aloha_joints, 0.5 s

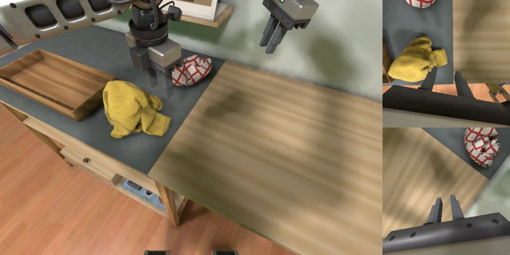R joints 98 32 -90 64 -83 88 -76, 582 -200 1012, 9 11 -99, 94 31 12, 20. L joints 89 25 -83 92 -93 95 24, 470 73 968, 4 -1 -100, -68 -74 -3, 42. Torso joints 396. Base. Head 0 52. Camera 115 0 1262, 62 0 -79, 0 -100 0
[1.545, 0.433, -1.447, 1.598, -1.630, 1.661, 0.416, 0.38, 1.708, 0.551, -1.574, 1.120, -1.454, 1.543, -1.323, 0.19, 0.396, 0.000, 0.000, 0.000, -0.001, 0.906]

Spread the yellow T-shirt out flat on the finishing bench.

[1.441, 0.452, -1.490, 1.545, -1.692, 1.584, 0.690, 0.38, 1.708, 0.551, -1.574, 1.120, -1.454, 1.543, -1.323, 0.19, 0.396, 0.000, 0.000, 0.000, -0.002, 0.906]
